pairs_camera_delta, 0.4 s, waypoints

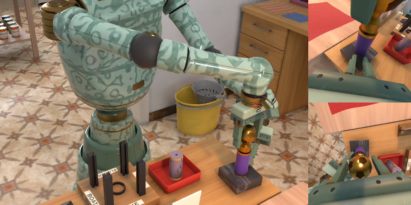R 265 102 1095, -1 86 51, -81 29 -51, 70. L 281 180 1185, -37 87 -31, -89 -24 38, 20. Base. Camera 816, 1 -85 -52

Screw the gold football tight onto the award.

R: position x=+0 y=+2 z=+0 rotation rx=+0.0 ry=-0.1 rz=-0.1 grip=-26 | L: position x=-1 y=+8 z=+7 rotation rx=+1.3 ry=+0.3 rz=-0.2 | base forward=+0 left=+0 turn_left=+0.0
